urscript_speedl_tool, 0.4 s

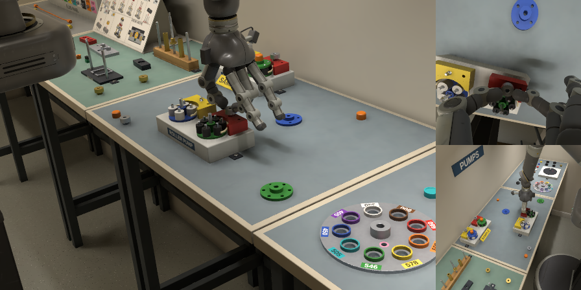R -23 520 1244, -1 100 1, 70 1 -71, 18, tips 0 -23 158, 30 114 165, 0 18 159, -30 115 166. Base. Camera 602, -4 44 90, 100 10 0

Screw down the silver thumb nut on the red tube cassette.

speedl(in_tool([-0.002, -0.001, 0.001, -0.01, 0.02, 2.18]), a=5)
rq_move(251)
set_thumb([0.000, 0.007, -0.003])
set_index([0.000, -0.007, 0.007])
set_middle([0.000, -0.008, -0.005])
set_ring([0.000, -0.007, 0.005])
set_base([0.000, 0.000, 0.000])
